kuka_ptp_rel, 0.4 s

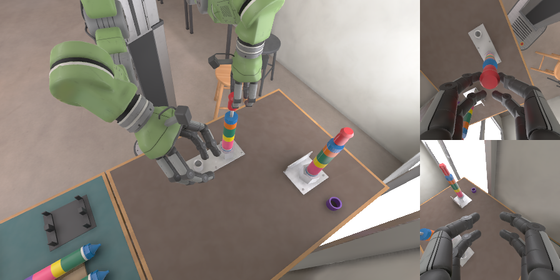R joints 36 -14 74 74 85 -129 97, 545 -350 358, 66 27 -70, 37 -93 0, 34, tips 18 -25 146, 18 25 146, -18 25 146, -18 -25 147. L joints -37 14 79 23 69 -158 55, 477 -104 301, 0 0 -100, -63 78 0, 23, tips 18 19 147, 18 -20 147, -18 -13 145, -18 12 145. Torso joints 742. Camera 670 -509 747, -33 45 -83, 80 60 1

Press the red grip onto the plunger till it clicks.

R: GRIP(33.9)
L: PTP_REL {A1 0.02, A2 -0.95, A3 -1.96, A4 2.42, A5 -1.36, A6 1.52, A7 -1.38}
L: GRIP(8.3)
